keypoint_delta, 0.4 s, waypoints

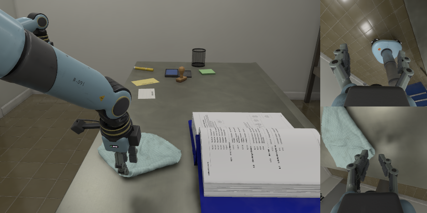R -85 421 594, 6 93 36, -16 37 -92, 26. L -515 385 1248, 0 100 0, 76 0 -65, 104. Camera 478, 0 40 92, 100 0 0

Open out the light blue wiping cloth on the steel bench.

R499475542510512477494503479 L500500500
